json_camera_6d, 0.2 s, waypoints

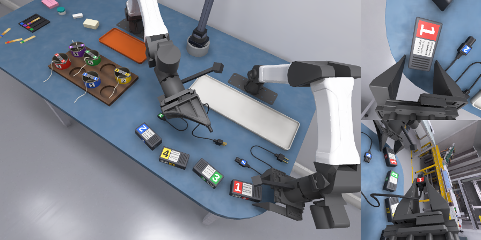R 68 3 576, 40 89 -23, -13 -20 -97, 20. L 229 220 670, -36 44 82, 22 -81 54, 68. Camera 687, 6 -52 -85
{"right": {"position": [0.068, 0.003, 0.576], "rotation": [0.908, -0.416, -0.041, -0.134, -0.197, -0.971], "gripper": 0.020}, "left": {"position": [0.229, 0.220, 0.670], "rotation": [-0.906, -0.375, -0.197, 0.220, -0.814, 0.538], "gripper": 0.068}}

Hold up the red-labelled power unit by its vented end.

{"right": {"position": [0.069, 0.003, 0.576], "rotation": [0.908, -0.417, -0.039, -0.132, -0.197, -0.971], "gripper": 0.010}, "left": {"position": [0.229, 0.220, 0.670], "rotation": [-0.906, -0.376, -0.197, 0.220, -0.813, 0.540], "gripper": 0.035}}
